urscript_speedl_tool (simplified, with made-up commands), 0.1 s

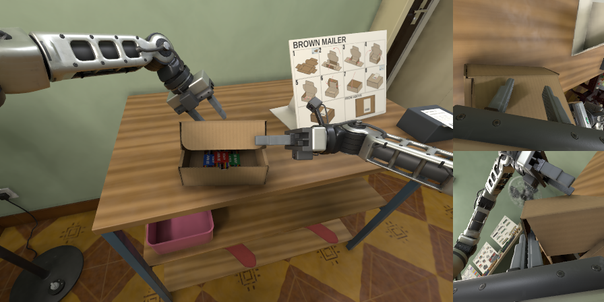R 75 274 339, -100 0 -3, -2 64 77, 2. L -36 296 460, 54 84 7, 84 -54 -2, 51. Base. Head 0 42. Camera 413, 0 67 74, 100 0 0

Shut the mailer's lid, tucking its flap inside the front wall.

right: speedl(in_tool([0.020, -0.053, -0.002, 0.04, -0.11, 1.31]), a=5)
right: rq_move(255)
left: speedl(in_tool([0.000, 0.000, 0.000, 0.00, 0.00, 0.00]), a=5)
left: rq_move(137)
set_base([0.000, 0.000, 0.00])
set_head([0.00, 0.00])
